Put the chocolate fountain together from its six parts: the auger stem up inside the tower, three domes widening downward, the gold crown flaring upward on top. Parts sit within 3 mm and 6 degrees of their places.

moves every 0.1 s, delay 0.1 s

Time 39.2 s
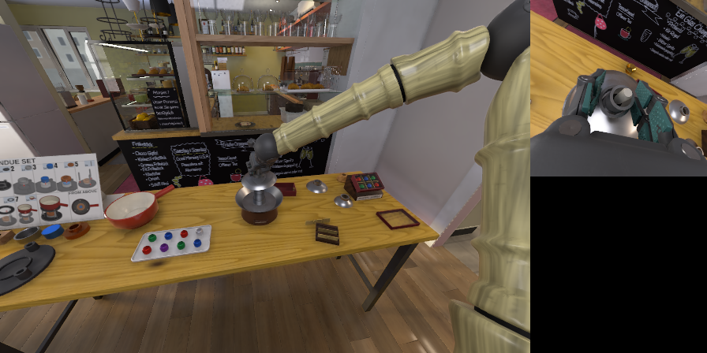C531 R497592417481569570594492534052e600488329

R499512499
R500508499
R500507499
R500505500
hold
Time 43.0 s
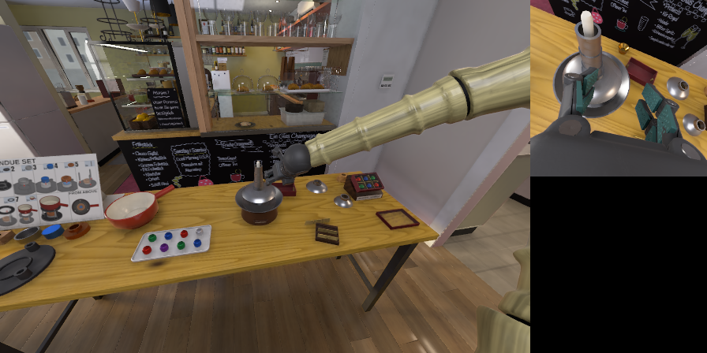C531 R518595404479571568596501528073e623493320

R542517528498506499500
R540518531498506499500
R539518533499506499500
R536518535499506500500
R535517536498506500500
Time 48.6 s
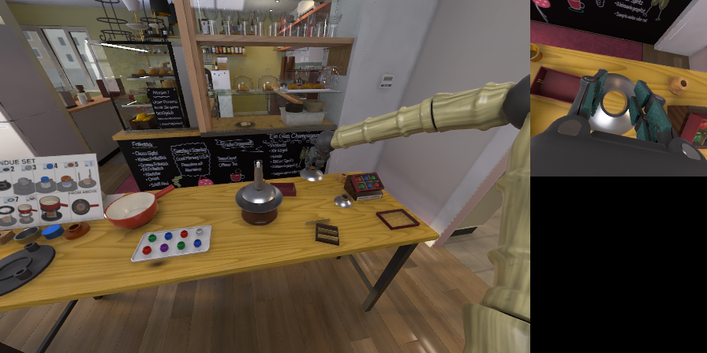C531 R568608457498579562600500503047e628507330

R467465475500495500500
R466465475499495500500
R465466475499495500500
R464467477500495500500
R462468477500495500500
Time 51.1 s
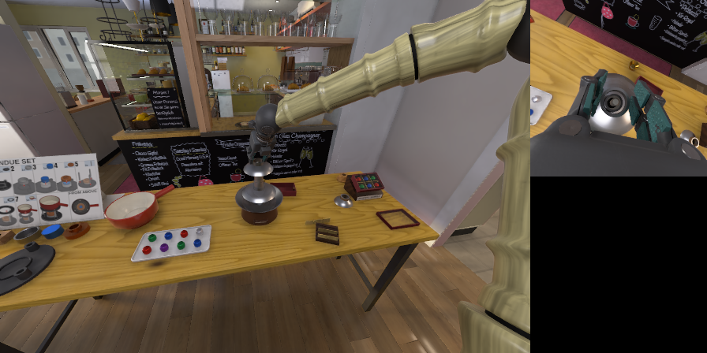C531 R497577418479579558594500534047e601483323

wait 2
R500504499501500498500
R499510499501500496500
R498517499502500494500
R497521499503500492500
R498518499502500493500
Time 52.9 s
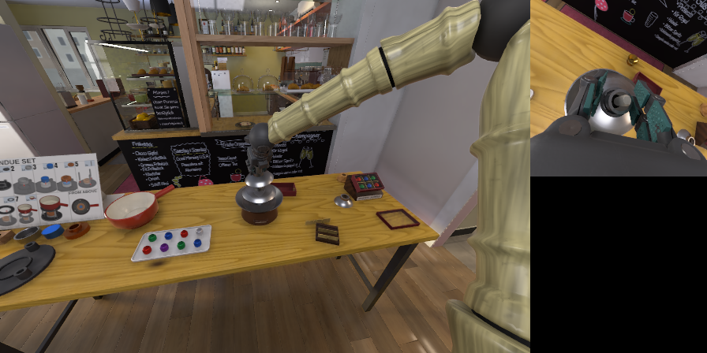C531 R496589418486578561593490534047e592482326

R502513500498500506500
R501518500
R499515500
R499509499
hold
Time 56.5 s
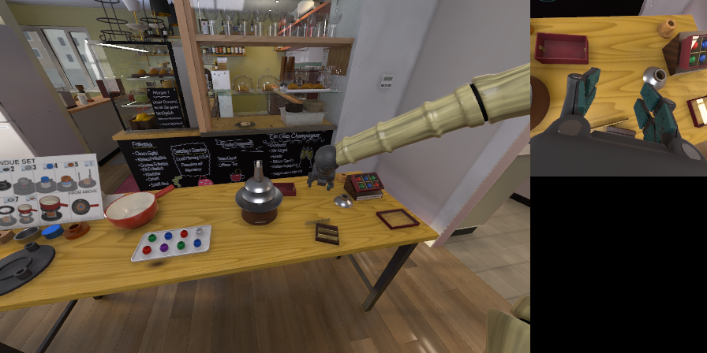C531 R569610417517581556596501471068e629493315

R547517521500513499500e502511510
R546518522499514499500
R544519522499514500500
R543518523500513500500
R541519521500512499500
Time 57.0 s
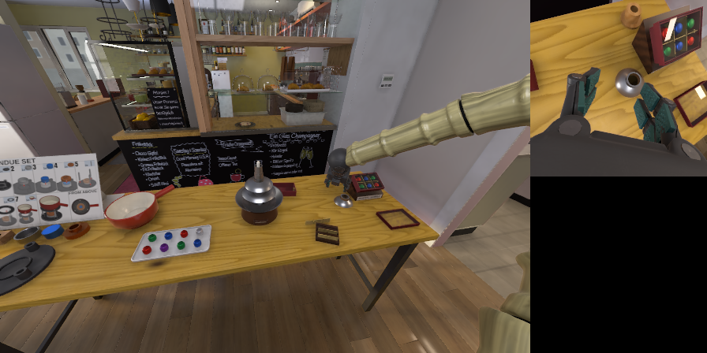C531 R595620430530582549585501447068e632501321

R534518518500511499500
R521516512500507500500
R510514507500504500500
R503509502
R499504501
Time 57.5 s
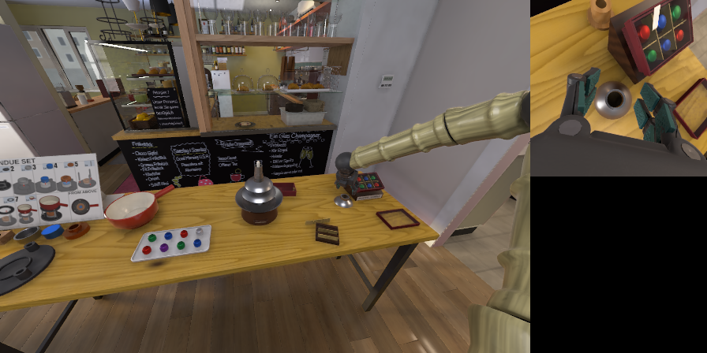C531 R611630438538582542574500433068e632509328

hold
hold
hold
R500505500
R501511500
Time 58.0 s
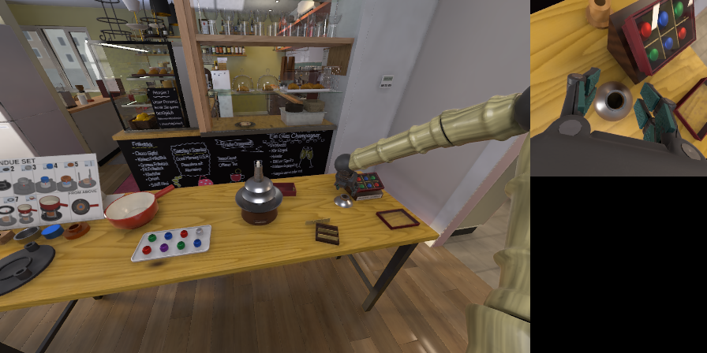C531 R611632438538582542574500433068e631510329

R503517500
R503518500
R502513499
R500506499
R499501499
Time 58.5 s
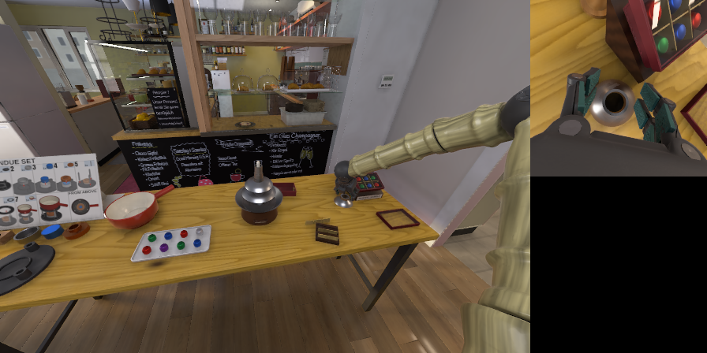C531 R612640438538582542574500433068e631514332

hold
hold
R500500499500500500460
R500500499500500500460
R500499499500500500460
R499499500500501500460
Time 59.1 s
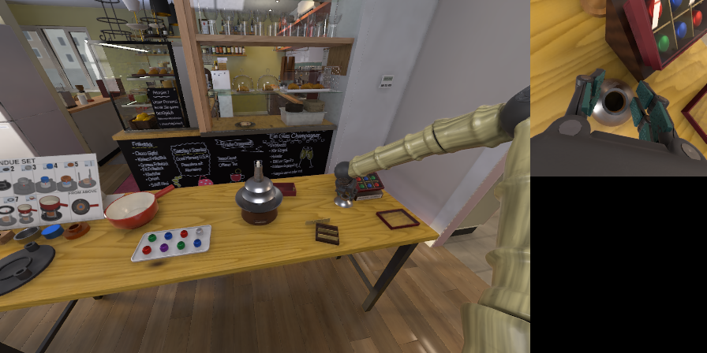C531 R612640438538582542574500433043e631514332

R499497500500501500490
R499494499500500500490
R496487499501498500490
R492479498501496499500
R482472497500494499500
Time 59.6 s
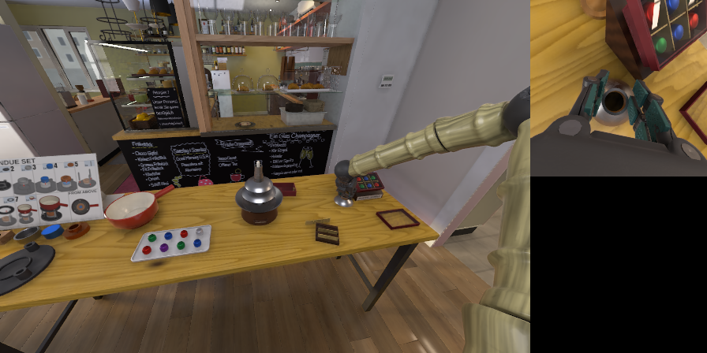C531 R612639438538582542574500433042e632513331

R472468495499492500500
R465465494499490500500
R462464494500489500500
R461465493500489500500
R460466493500489500500
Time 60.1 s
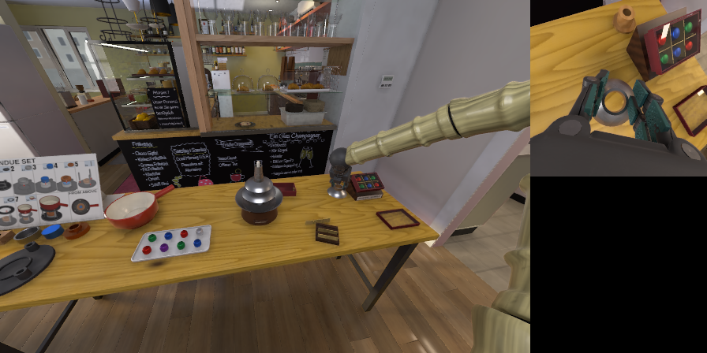C531 R599622436532582548583500445042e630503324

R460466494500489500500
R459466493500489501500
R459467493500489501500
R459468493499489500500
R458469493499489500500
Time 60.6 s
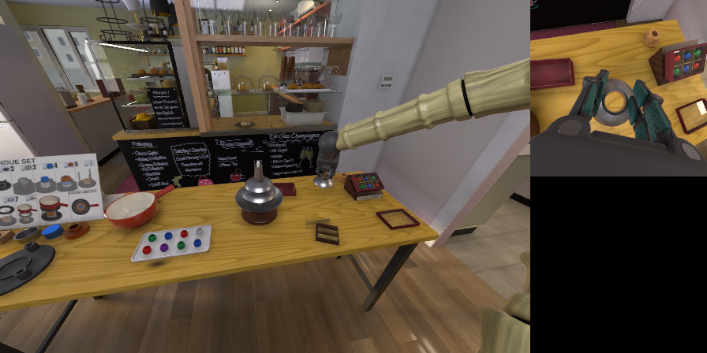C531 R574602432520582554594500465042e627494318

R457468494500489500500
R457469493500489500500
R457469493500488501500
R457470493500488501500
R457471493500489500500
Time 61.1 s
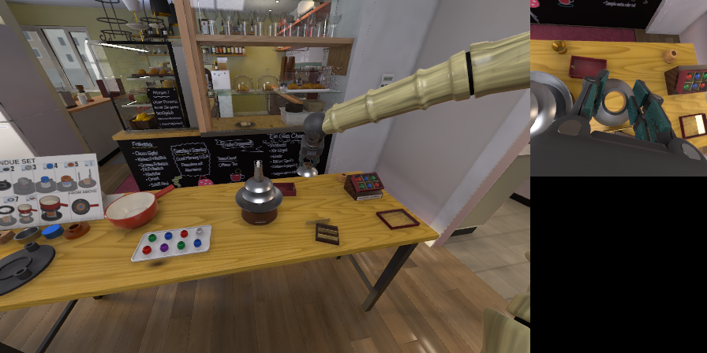C531 R553586428510582556599499484042e621487315

R455472493500489500500
R454472492500489500500
R454474492500489501500
R454476492500488501500
R453480493500488500500
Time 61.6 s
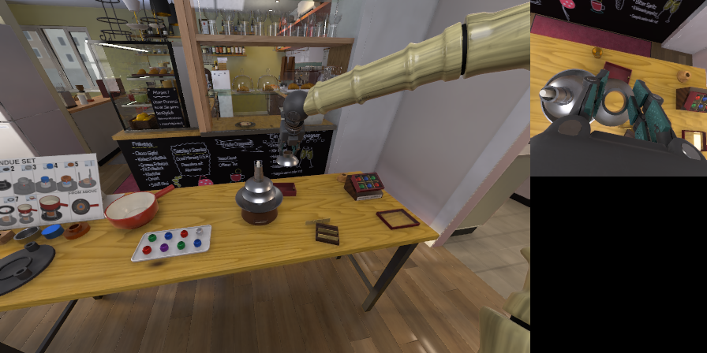C531 R526569423496582557600500507042e614483315

R451484492500489500500
R454493492500490501500
R461504493500491501500
R473518496500491501500e487504512
R484528498500492500500e493507512
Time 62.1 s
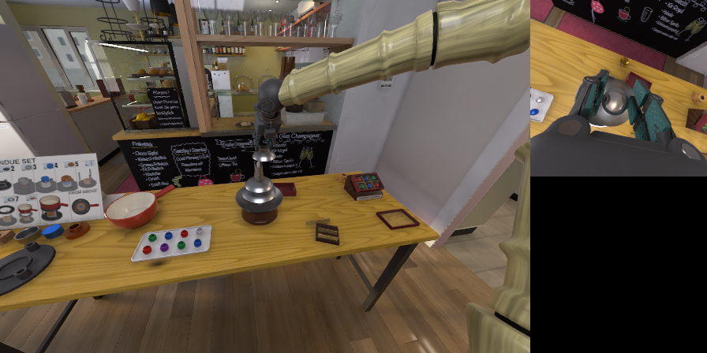C531 R501563419485582555596500527042e604482320

R493529499e497508511
R499523500e498505507
R501514499e499502504
R500506499e500500501
R500502499500500500500
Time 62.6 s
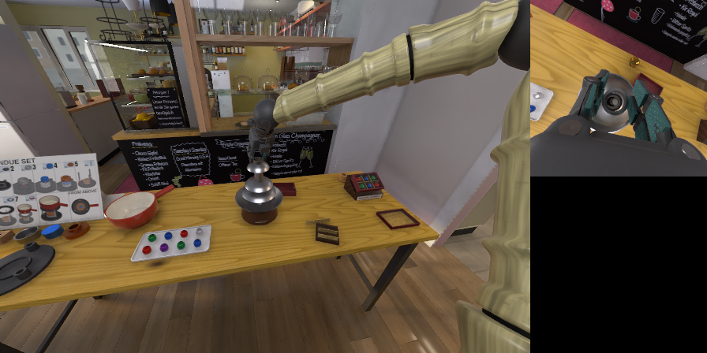C531 R497576418481582554594500534042e601485325

R500501500
hold
hold
hold
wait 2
R500504499
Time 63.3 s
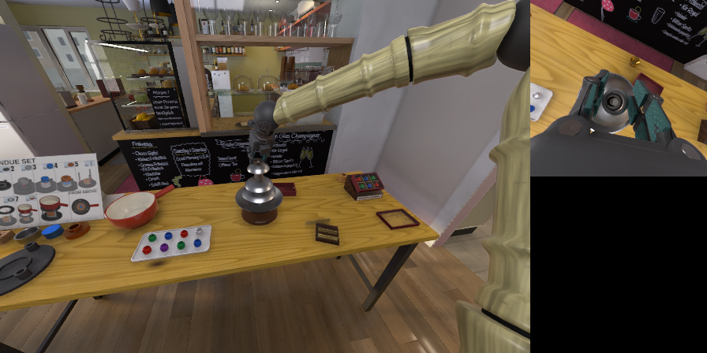C531 R497577418481582554594500534042e601485325

R500507498
R500508499
R499507499
R499504499
hold
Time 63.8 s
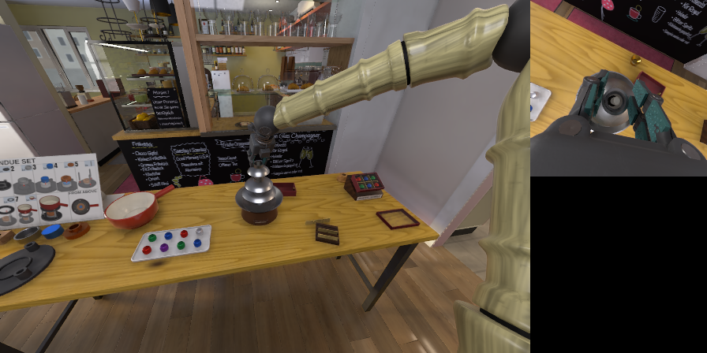C531 R497580418481582554594500534042e601485326

hold
R500504500
R500509500
R500513500
R500514500
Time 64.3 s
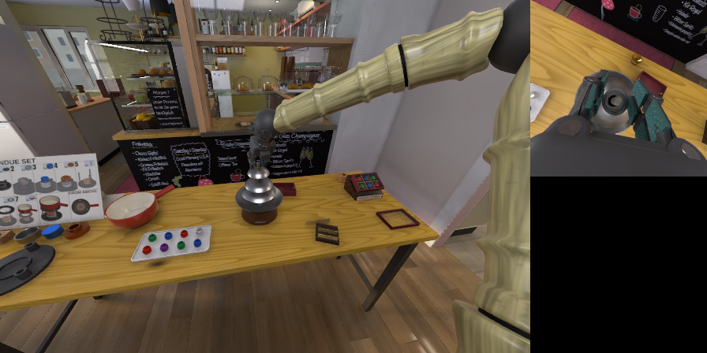C531 R497582418481582554594500534042e600486327

R500512500
R499507500
R499503499
hold
hold
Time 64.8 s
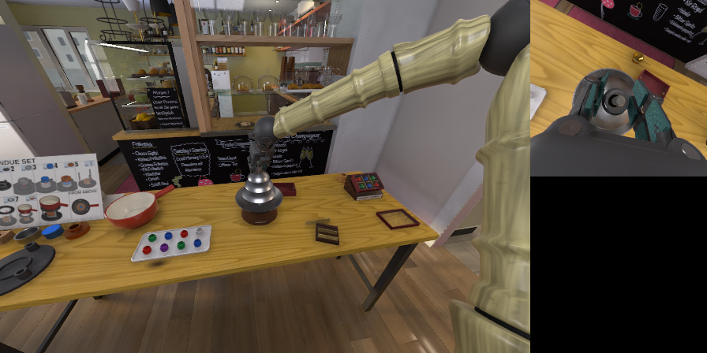C531 R497588418481582554594500534042e599487328

R500501500
R500501500500500500537
hold
hold
hold
hold
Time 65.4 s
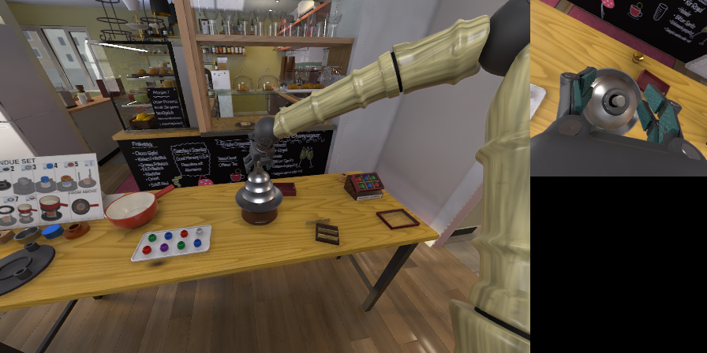C531 R497588418481582554594500534080e599487328

hold
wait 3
R500498499
R501495497
R502488492
R503480488
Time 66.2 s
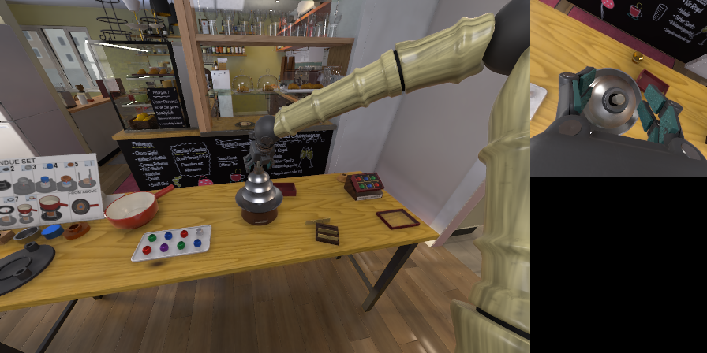C531 R498586417481582554594500534080e599486327

R503477486
R503480490
R500487501499499500500
R496494514500498500500
R492504527500497500500
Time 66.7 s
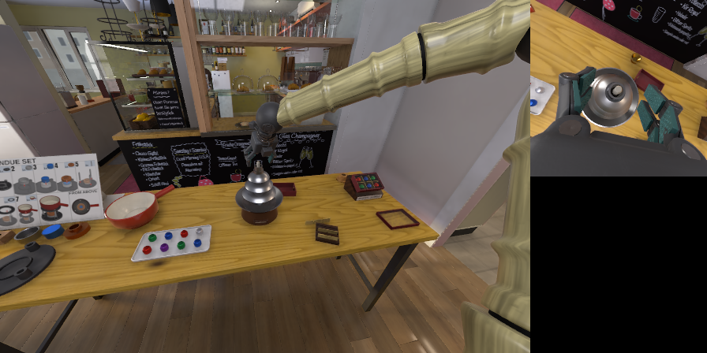C531 R499577413480582554594500534080e604484323

R490512535500496500500
R490519541500496500500
R490523545500495500500
R491525545500495501500
R492527544501495501500
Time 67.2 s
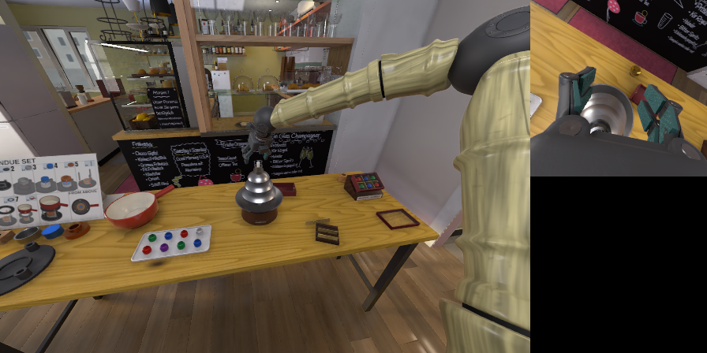C531 R494584433477582552591500541080e598494336

R494530543501495500500
R495531542501495500500
R497532541501495501500
R499534540501495501500
R500536538501495501500
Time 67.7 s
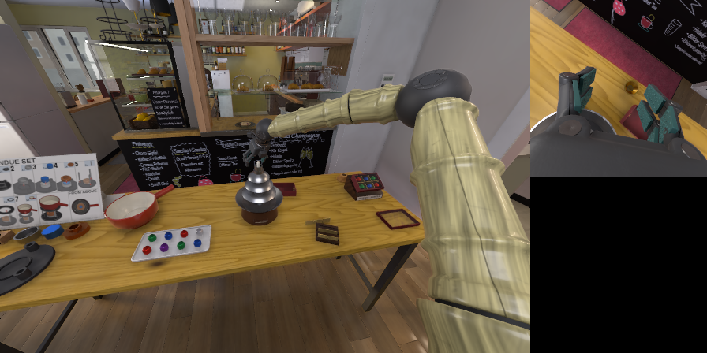C531 R491602458471582549586500550080e592513352

R502538537501495500500
R504539534501495500500
R507540530501495500500
R509538525501495501500e498536513
R509535519501496501500
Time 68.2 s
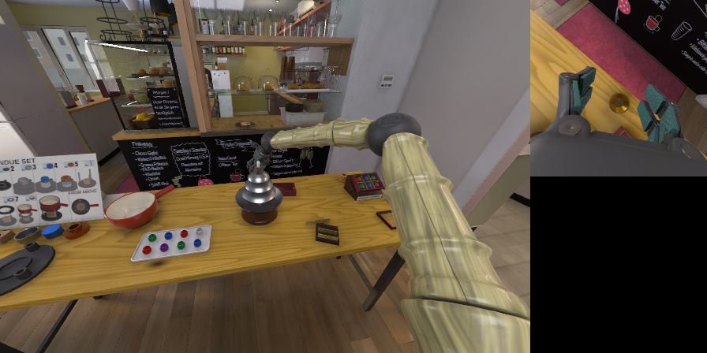C531 R493621476467582546582500558080e589536364

R506527510501497500500
R503520504
R501511501
R500504500
R500501500500500500500
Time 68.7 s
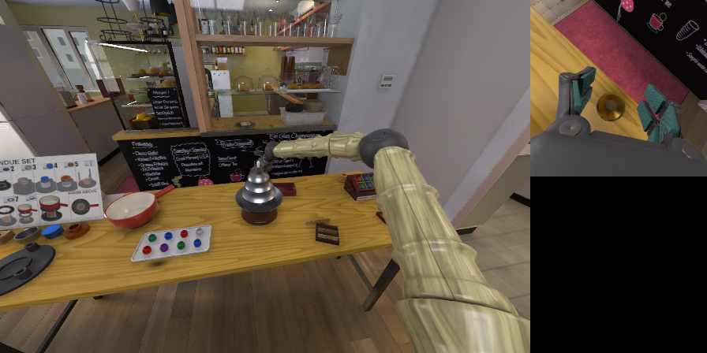C531 R496635481465582545579500561080e588548367

R500500499
hold
hold
R500504499
R501510497
R502517496
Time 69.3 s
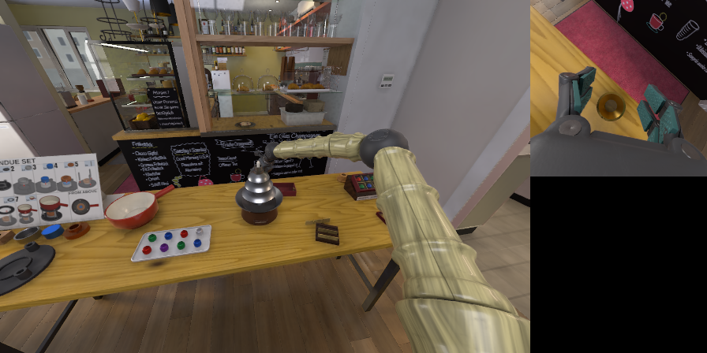C531 R496636481465582545579500561080e588548367

R502519495
R501514496
R500506498
R500501499
R500500499
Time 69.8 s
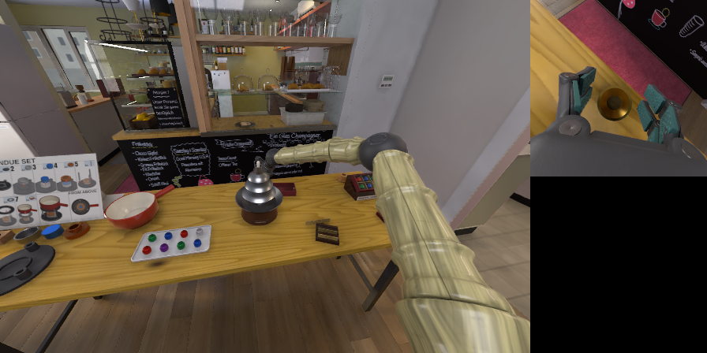C531 R497643479465582545579500561080e589550368

hold
hold
R500499500500500500460
R500499500500500500460
R500500500500500500460
R499500499500500500460
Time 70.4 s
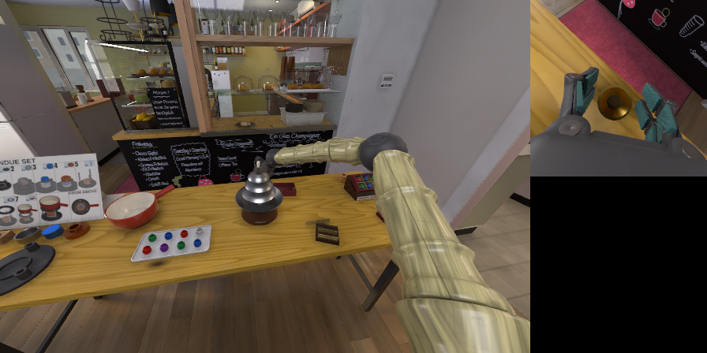C531 R497643479465582545579500561072e589550368

R499500499500500500490
R500500500500500500490
R500500500500500500490
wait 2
R499498500
R500494500
R500485499
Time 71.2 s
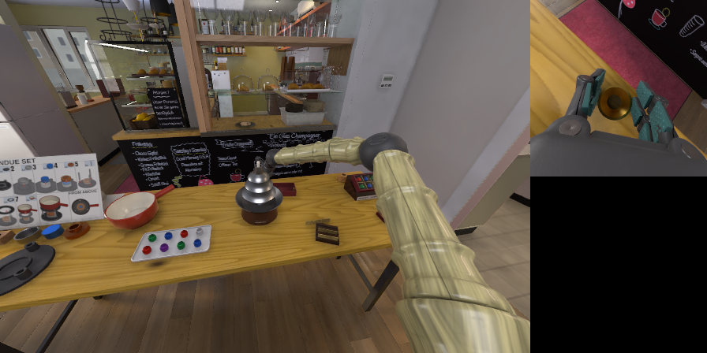C531 R497643479465582545579500561054e589550368

R500475497500501500500
R500464493500503500500
R499456488500504500500
R499453482500504499500
R500452478500504499500
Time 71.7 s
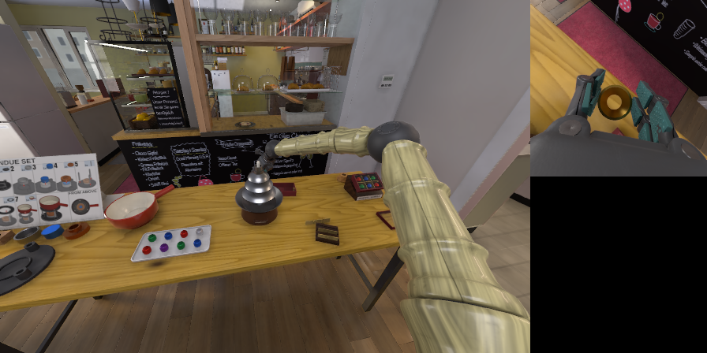C531 R497628476466582547581500558054e592540364

R500454476499504500500e506460482
R500455474499504500500e506461480
R499456472500505500500
R499457471500505499500
R499458470499504499500
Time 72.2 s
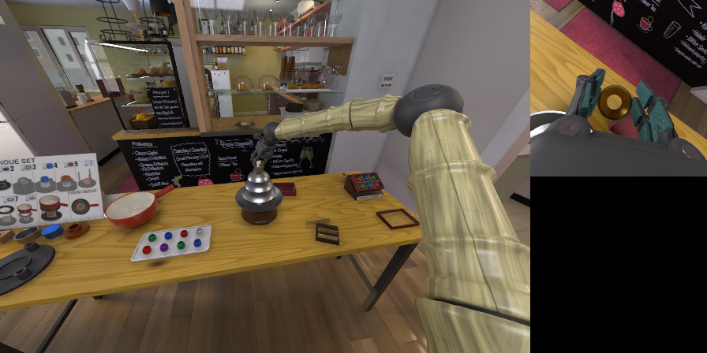C531 R497605465470581549585500552054e596518353

R499458468499504500500
R500460467499504500500
R500460466499504500500
R499462464499504500500
R499463463500504499500
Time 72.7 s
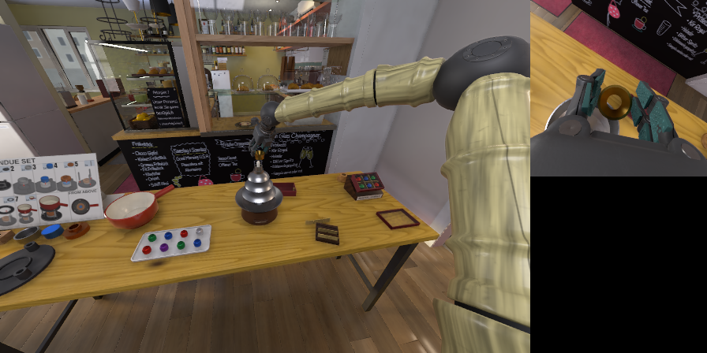C531 R497580446474582552590500544054e600500340

R499466462500504499500
R498471461499504500500
R499482463499504500500
R500494469499503500500
R499509479499503500500
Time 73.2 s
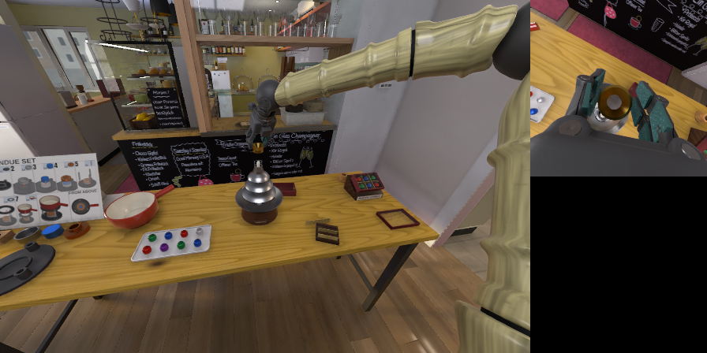C531 R497563425478582554593500537054e604487326

R499521488
R499525495500501499500
R500521498e493498503
R500512499
R499505499
